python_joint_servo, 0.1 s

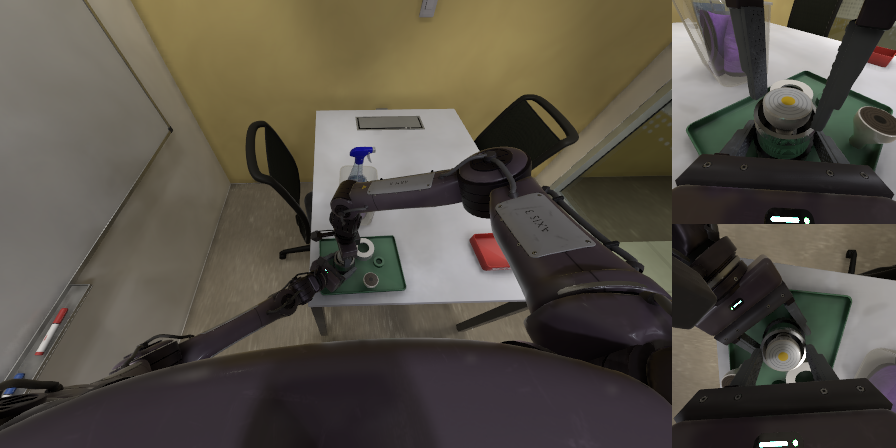R joints 80 14 -118 77 -59 -3 -124, 469 -61 87, -1 0 -100, 99 16 -1, 62. L joints 15 21 -67 72 5 3 -153, 468 -63 29, 58 -69 -42, -77 -64 0, 79. Torso joints 835. Base. Head -5 56. Camera 128 -6 784, 56 -5 -83, -8 -100 0
right.servo_j([1.389, 0.240, -2.056, 1.348, -1.022, -0.051, -2.172])
right.gripper.move(0.062)
left.servo_j([0.259, 0.374, -1.173, 1.251, 0.093, 0.050, -2.669])
left.gripper.move(0.079)
torso.move(0.835)
base.move(0.000, 0.000, 0.000)
head.move(-0.081, 0.971)

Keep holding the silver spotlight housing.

right.servo_j([1.390, 0.241, -2.056, 1.350, -1.022, -0.052, -2.171])
right.gripper.move(0.070)
left.gripper.move(0.065)
head.move(-0.083, 0.971)
